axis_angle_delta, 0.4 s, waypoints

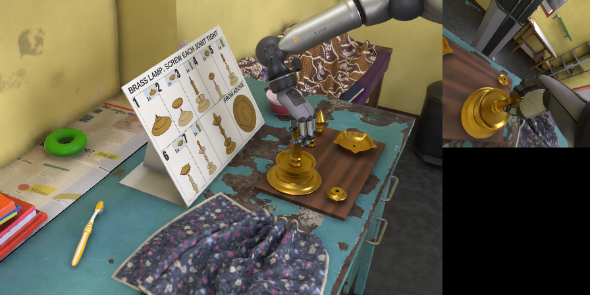R 479 -304 127, 0 -1 -100, -54 84 -1, 19, tips 13 24 105, 19 53 104, 3 58 105, -10 46 98. Base. Camera 750 629 734, -8 -83 -55, -100 9 1

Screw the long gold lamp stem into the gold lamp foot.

position: -0.1 0.4 0.0; rotation: 0.01 0.00 -1.00 60.2; gripper: 0.4; thumb: -0.2 1.7 -0.5; index: -0.1 -0.7 -0.2; middle: 0.1 -0.8 -0.3; ring: 0.1 -0.3 -0.1
base: 0.0 0.0 0.0
